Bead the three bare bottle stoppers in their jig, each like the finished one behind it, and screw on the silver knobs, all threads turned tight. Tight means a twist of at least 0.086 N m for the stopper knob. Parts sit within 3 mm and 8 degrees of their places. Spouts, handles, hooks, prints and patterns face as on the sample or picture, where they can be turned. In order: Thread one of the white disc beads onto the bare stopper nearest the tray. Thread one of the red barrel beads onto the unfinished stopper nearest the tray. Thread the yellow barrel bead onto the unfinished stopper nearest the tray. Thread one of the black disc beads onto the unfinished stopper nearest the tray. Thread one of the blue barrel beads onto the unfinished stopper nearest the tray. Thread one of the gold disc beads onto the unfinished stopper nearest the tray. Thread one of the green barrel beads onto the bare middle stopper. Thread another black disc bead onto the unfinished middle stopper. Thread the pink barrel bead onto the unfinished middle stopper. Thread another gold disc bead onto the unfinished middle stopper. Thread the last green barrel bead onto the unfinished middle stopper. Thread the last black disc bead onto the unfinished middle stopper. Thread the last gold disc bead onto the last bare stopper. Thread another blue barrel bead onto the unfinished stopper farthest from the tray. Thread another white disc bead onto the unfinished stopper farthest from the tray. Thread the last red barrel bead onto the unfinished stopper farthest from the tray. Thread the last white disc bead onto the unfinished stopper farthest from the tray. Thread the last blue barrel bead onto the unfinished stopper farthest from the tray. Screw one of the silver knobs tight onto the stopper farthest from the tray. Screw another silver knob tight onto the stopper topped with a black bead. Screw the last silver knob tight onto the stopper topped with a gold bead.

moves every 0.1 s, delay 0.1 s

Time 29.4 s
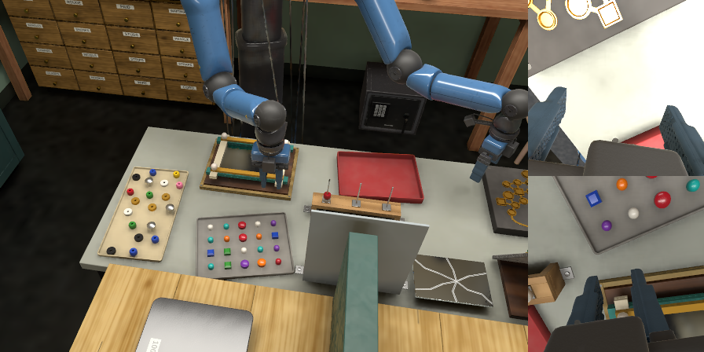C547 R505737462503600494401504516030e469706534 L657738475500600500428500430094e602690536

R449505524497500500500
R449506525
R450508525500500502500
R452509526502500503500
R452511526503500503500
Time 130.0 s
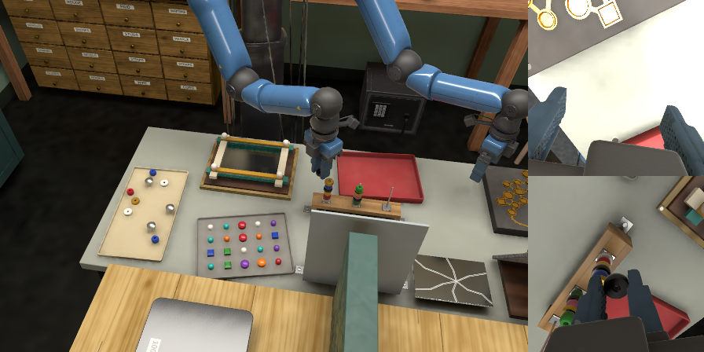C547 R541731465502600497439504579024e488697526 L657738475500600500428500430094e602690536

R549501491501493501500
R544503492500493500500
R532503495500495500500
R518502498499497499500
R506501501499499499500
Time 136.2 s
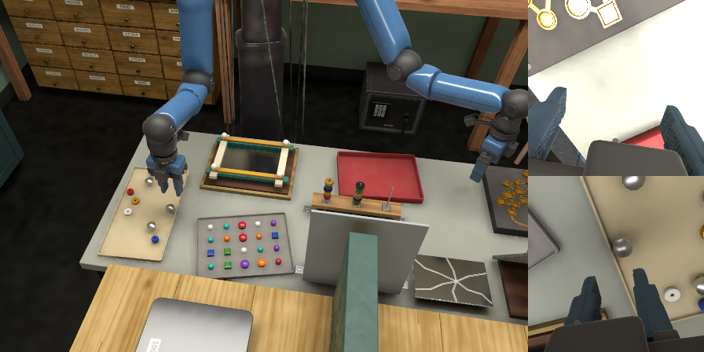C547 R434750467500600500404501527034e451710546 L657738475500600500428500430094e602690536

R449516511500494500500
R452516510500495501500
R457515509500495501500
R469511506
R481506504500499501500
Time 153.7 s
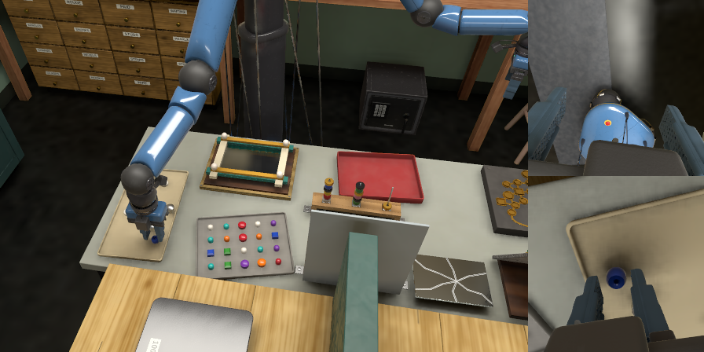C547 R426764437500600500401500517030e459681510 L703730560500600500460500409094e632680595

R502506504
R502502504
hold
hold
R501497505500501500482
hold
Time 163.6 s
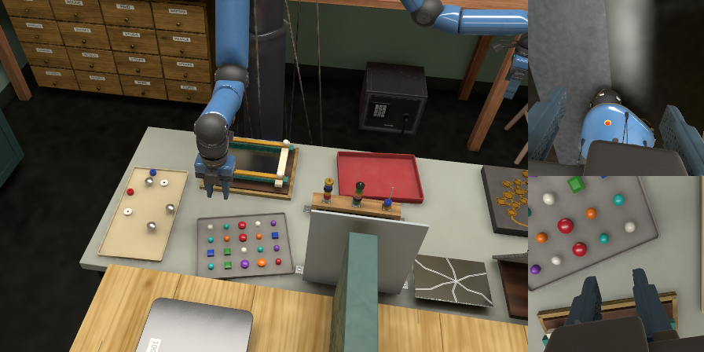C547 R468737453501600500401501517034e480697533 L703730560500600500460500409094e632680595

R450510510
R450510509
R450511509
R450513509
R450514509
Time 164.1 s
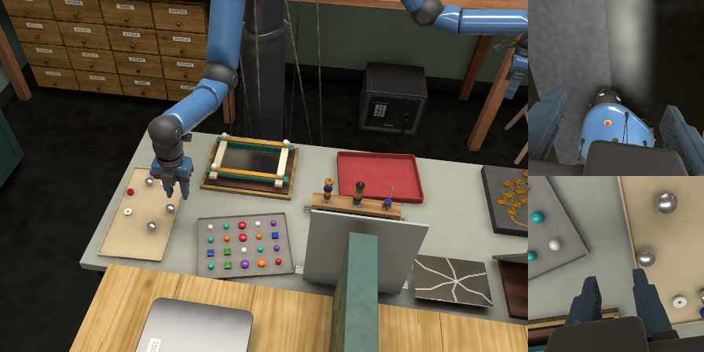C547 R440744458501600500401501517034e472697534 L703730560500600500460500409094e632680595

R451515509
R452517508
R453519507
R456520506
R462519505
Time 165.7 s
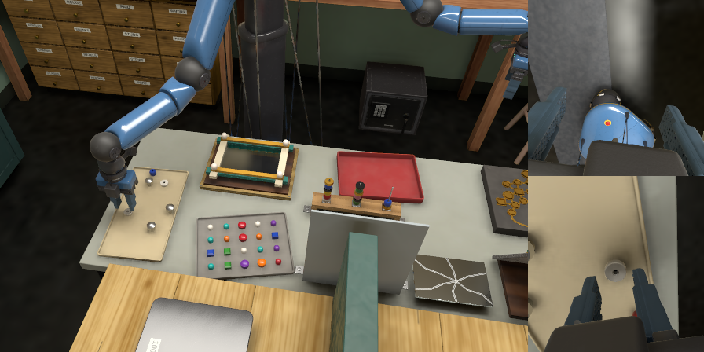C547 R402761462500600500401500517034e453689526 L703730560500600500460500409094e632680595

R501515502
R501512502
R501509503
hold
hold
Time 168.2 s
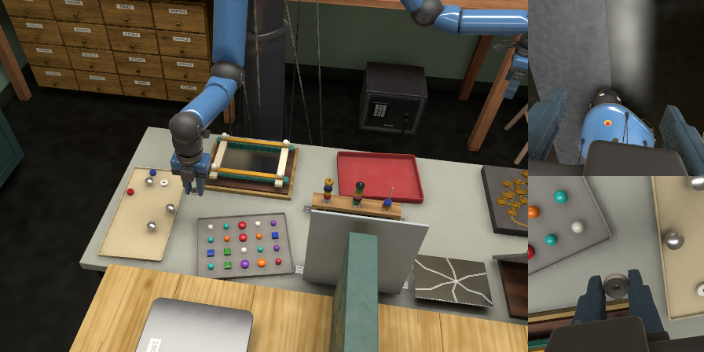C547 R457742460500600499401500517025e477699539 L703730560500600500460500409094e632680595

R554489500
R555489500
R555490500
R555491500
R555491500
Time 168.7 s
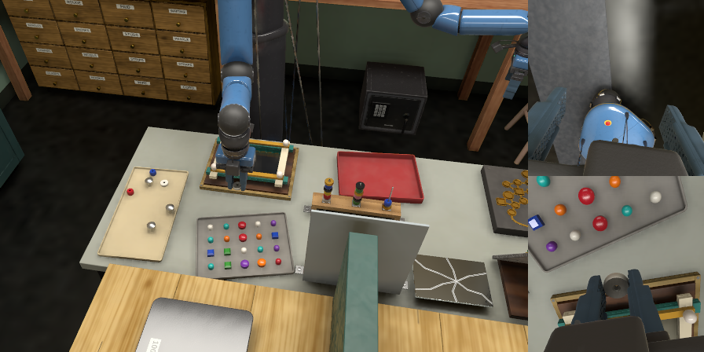C547 R486736459500600499401500517025e484700540 L703730560500600500460500409094e632680595

R555492500499500499500
R555493500498500499500
R554494500
R555494499500500499500
R555495500501500500500
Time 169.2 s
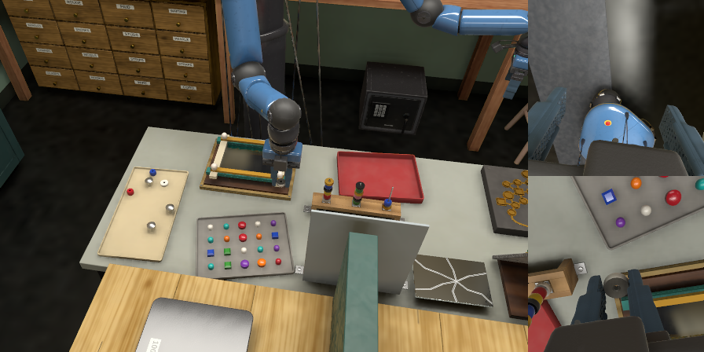C547 R516732459500600498401500517025e492698536 L703730560500600500460500409094e632680595

R555496500501500500500
R555497500501500500500
R554498500
R554498500
R555499500
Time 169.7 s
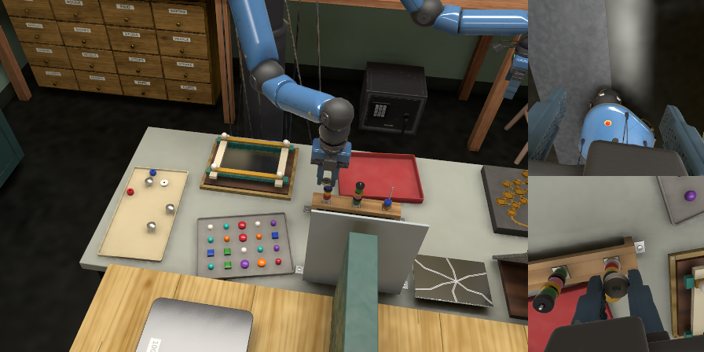C547 R546730457499600500401499517025e505692527 L703730560500600500460500409094e632680595

R555500500
R554501500
R553501500
R551502500
R545503500
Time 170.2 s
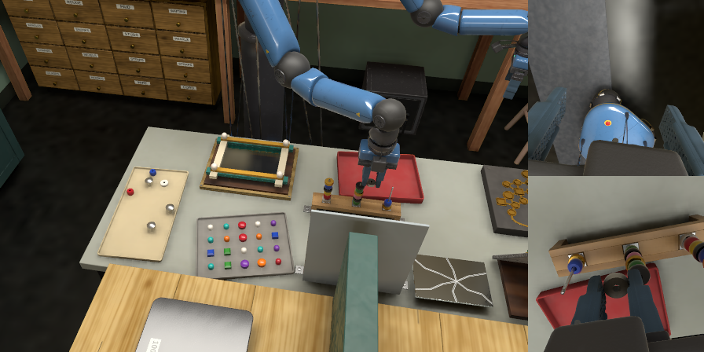C547 R576731457499600500401499517025e522681519 L703730560500600500460500409094e632680595

R532502501
R519501501
R508501501
R502500501
hold
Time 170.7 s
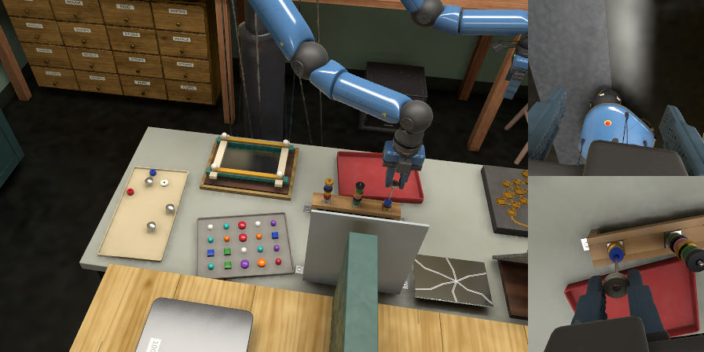C547 R588732456500600500401500517025e533671515 L703730560500600500460500409094e632680595

hold
R499503501
R499505501
R500506502
R500508502
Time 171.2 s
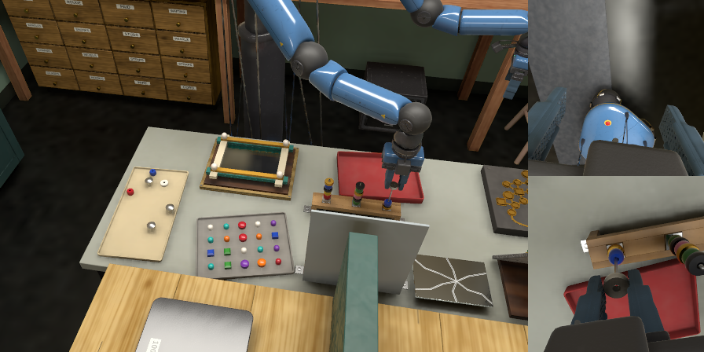C547 R588733456500600500401500517025e533671515 L703730560500600500460500409094e632680595

R500513502
R500519502
R499525502
R500526502
R500520502
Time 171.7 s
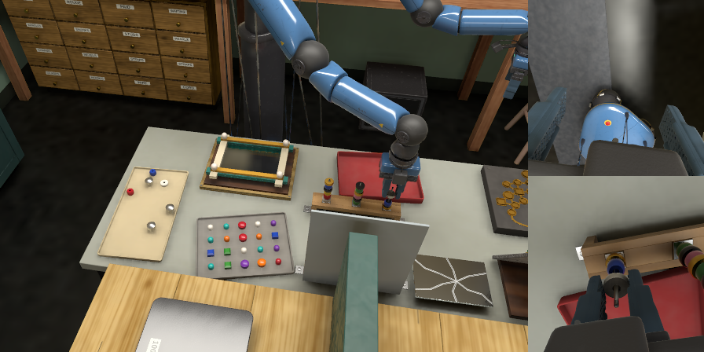C547 R588743456500600500401500517025e534670514 L703730560500600500460500409094e632680595

R499512502500500500510
R499505502500500500506
hold
hold
hold
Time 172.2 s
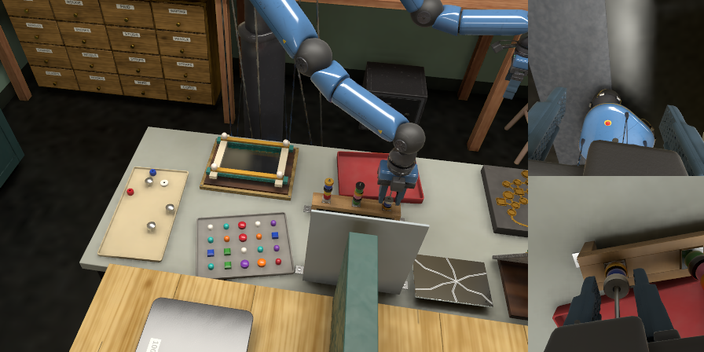C547 R588748456500600500401500517033e535667513 L703730560500600500460500409094e632680595

hold
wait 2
R500494503
R500486502
R499475502
R496467503
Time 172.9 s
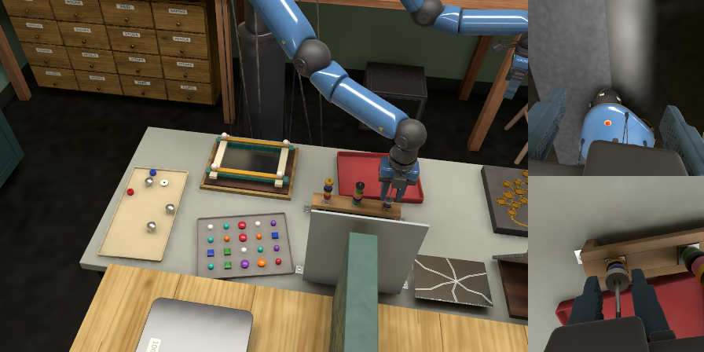C547 R588744456500600500401500517031e534669514 L703730560500600500460500409094e632680595

R487467504
R476471505500500500500
R462479507
R452486508
R448492508
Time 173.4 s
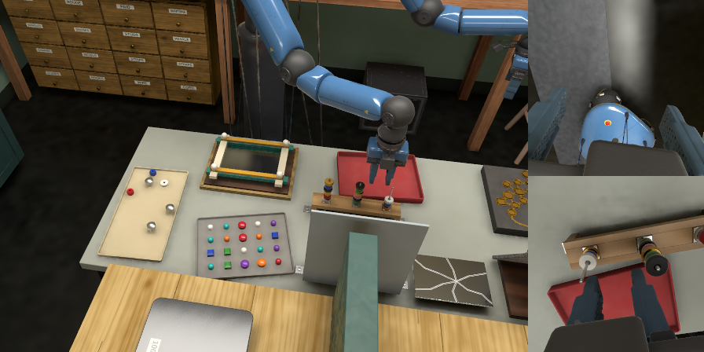C547 R575728458500600500401500517031e525679519 L703730560500600500460500409094e632680595

R447497508
R447501508499500500500
R448503508
R448504509498500499500
R447505509496500499500
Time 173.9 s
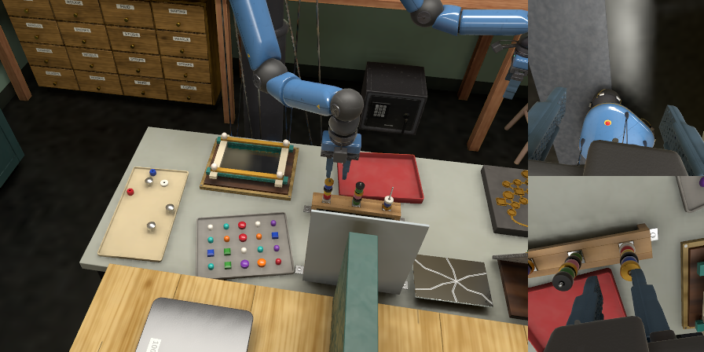C547 R547727461502600498401502517031e508692528 L703730560500600500460500409094e632680595

R448507508
R448507508498500500500
R449508508
R449509508500500501500
R449510508501500502500
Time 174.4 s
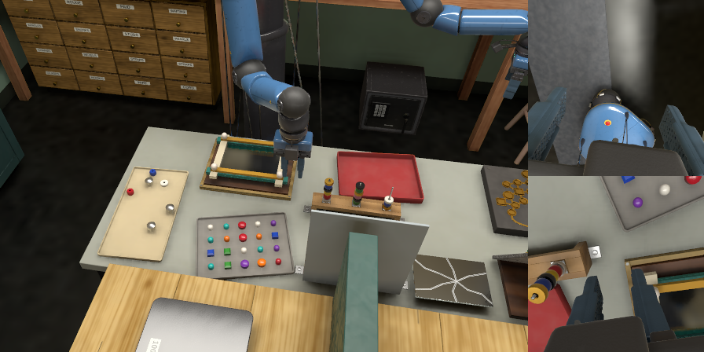C547 R518731465503600494401504517031e493700541 L703730560500600500460500409094e632680595

R449510508502500502500
R449510508502500502500
R449510508502500502500
R450511508503500502500
R450511508
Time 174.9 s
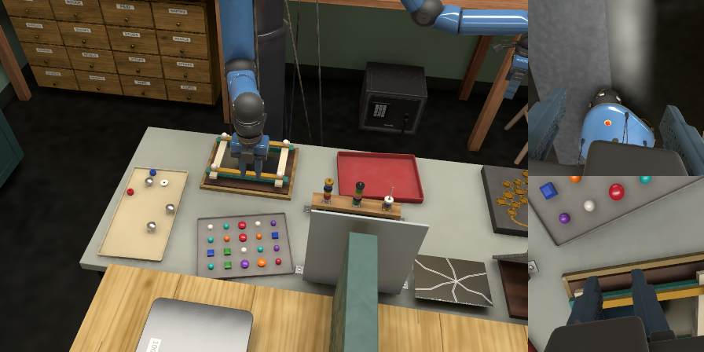C547 R490736469501600498401501517031e485702549 L703730560500600500460500409094e632680595

R449512508501500501500
R449512508
R450512508
R450512508
R449513507
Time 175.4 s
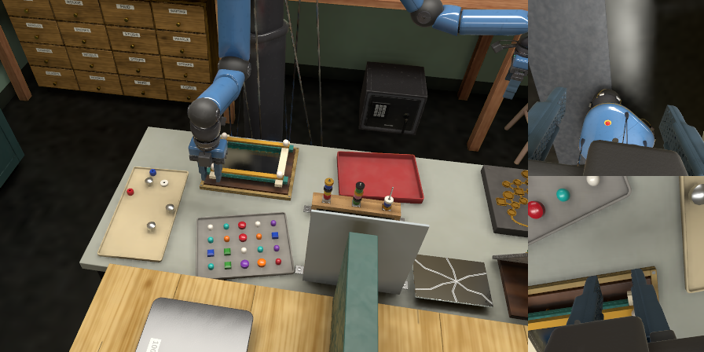C547 R462742473501600500401501517031e481702552 L703730560500600500460500409094e632680595

R449513507
R449513507
R450513507
R450514507
R449513507
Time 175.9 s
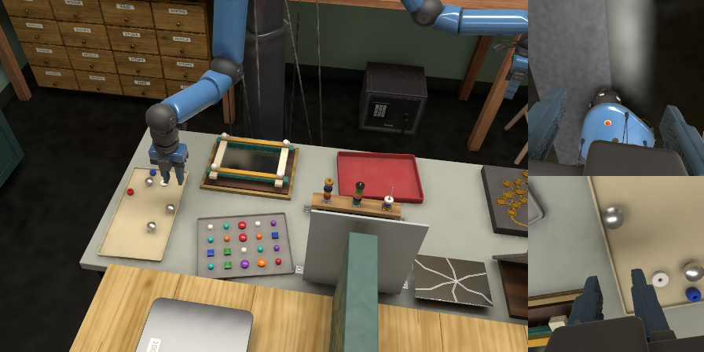C547 R434750476501600500401501517031e476701549 L703730560500600500460500409094e632680595

R449513507
R450514507
R453513507
R459511506
R471508504
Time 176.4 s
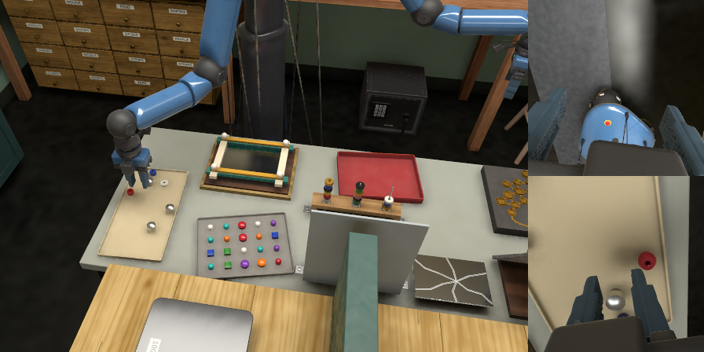C547 R407757480500600500401501517031e464698542 L703730560500600500460500409094e632680595

R483505503
R493502503
R498500502
hold
hold
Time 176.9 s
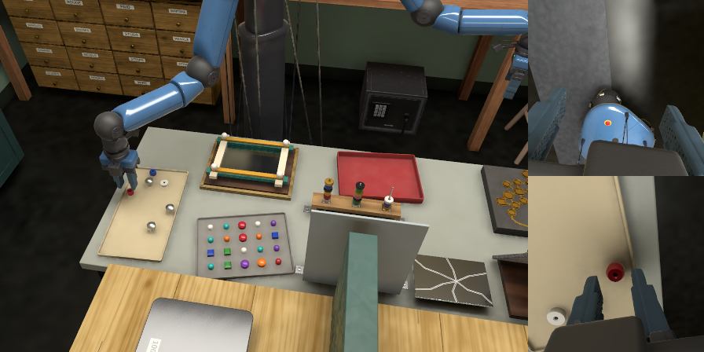C547 R400759481500600500401500517031e459696540 L703730560500600500460500409094e632680595

hold
hold
R501503502
R502508502
R502511502
R501512502
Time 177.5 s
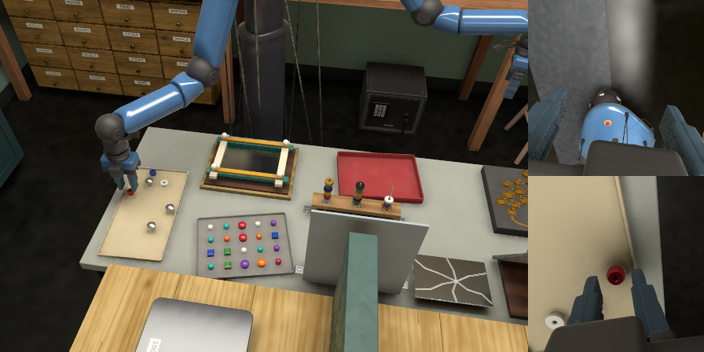C547 R400762481500600500401500517031e459696540 L703730560500600500460500409094e632680595

R500511502
R500508502
R501504502500501500500
hold
R501499502500500500500
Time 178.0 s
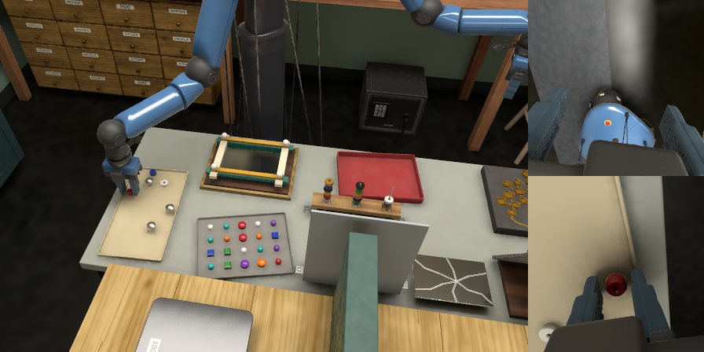C547 R400766481500600500402500517031e459696539 L703730560500600500460500409094e632680595

R501499502500500500482
hold
hold
hold
hold
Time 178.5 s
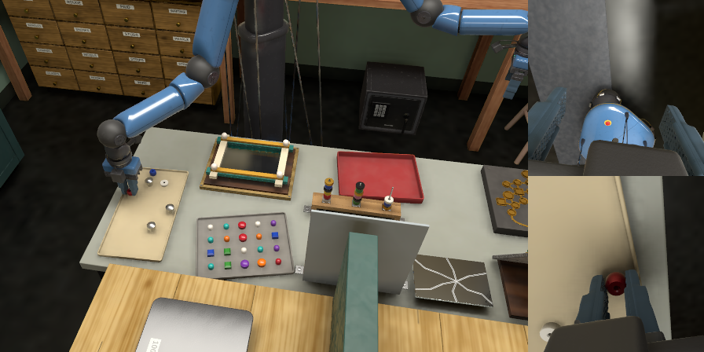C547 R401766481500600500402500518020e459696539 L703730560500600500460500409094e632680595

hold
R501499501500500500491
R502494501
R505489501
R517483500
R529478499500501500500
R539476497500502500500
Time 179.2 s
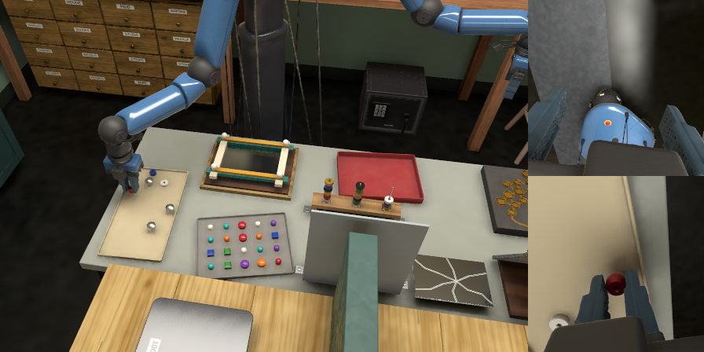C547 R404761480500600500402500518020e461697540 L703730560500600500460500409094e632680595

R546477496500502500500
R549479495500502499500
R549481495500502499500
R549483496500502499500
R550484496500502499500
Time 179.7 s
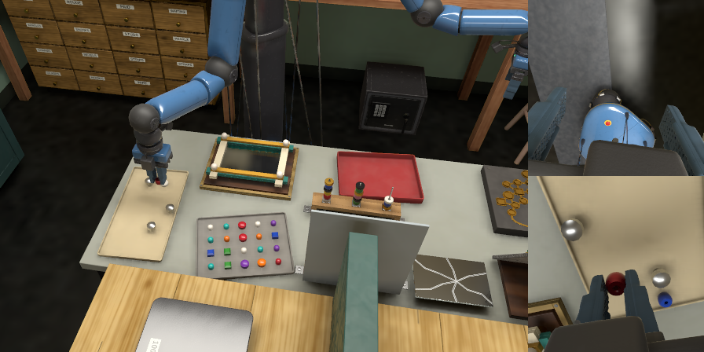C547 R428749477499600500402499521020e473701546 L703730560500600500460500409094e632680595

R551485495500503499500
R551486495
R551487495500502500500
R552488495500502500500
R552488494499502499500
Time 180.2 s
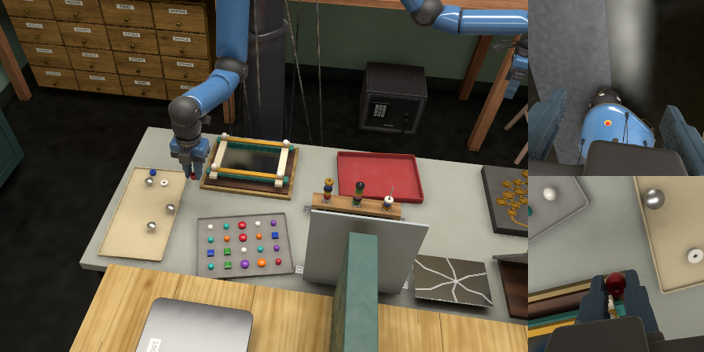C547 R455741474499600500403499525020e480702550 L703730560500600500460500409094e632680595

R552489494497503499500
R552490495497503499500
R552491495497502499500
R552491495497502499500
R553492494497502498500
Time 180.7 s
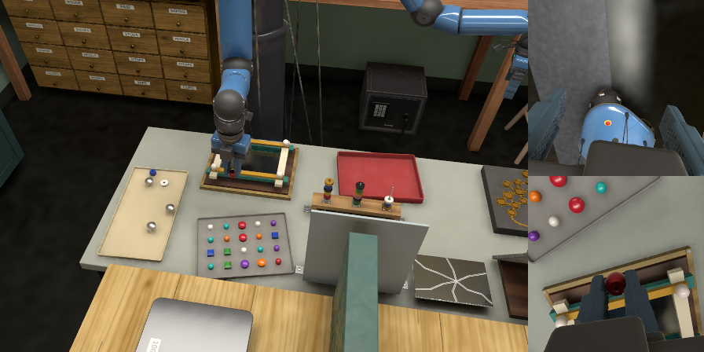C547 R482735470500600496405501530020e484702551 L703730560500600500460500409094e632680595

R553493494498502498500
R553494494498502498500
R553494494499502498500
R554495494500503498500
R554496494501503499500
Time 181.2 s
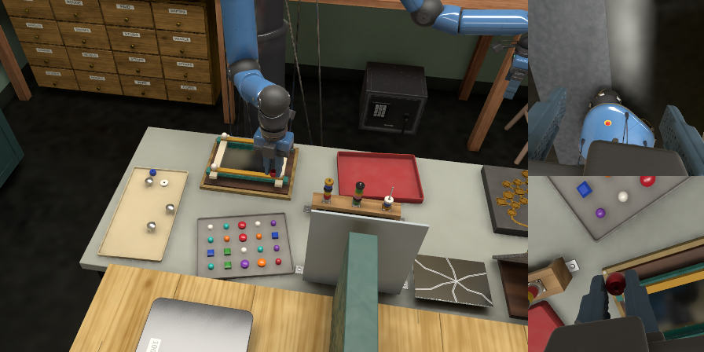C547 R511731466502600493406504533020e489701545 L703730560500600500460500409094e632680595

R553496495502502499500
R553496495503502500500
R553497494503502501500
R552498494503502501500
R552499495503502501500
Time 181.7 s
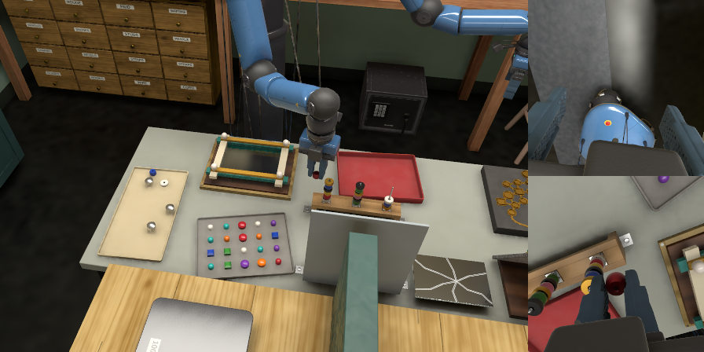C547 R539729462501600497407502538020e502695532 L703730560500600500460500409094e632680595

R552500495501502500500
R552500495500502500500
R552500496500502500500
R552501496499502499500
R548502495499502499500
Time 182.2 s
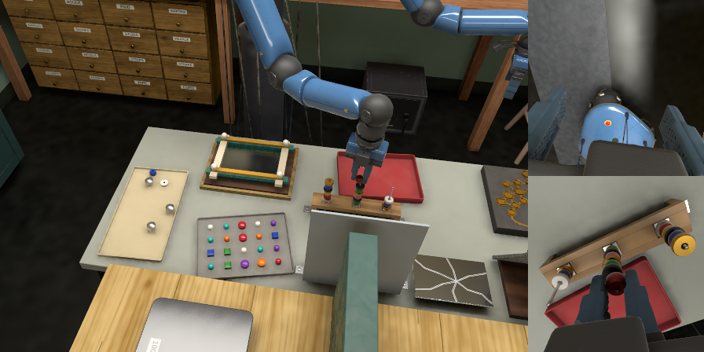C547 R568729459499600501409499542020e519684521 L703730560500600500460500409094e632680595

R542502496500502499500
R530502497
R518502499
R507501501
hold
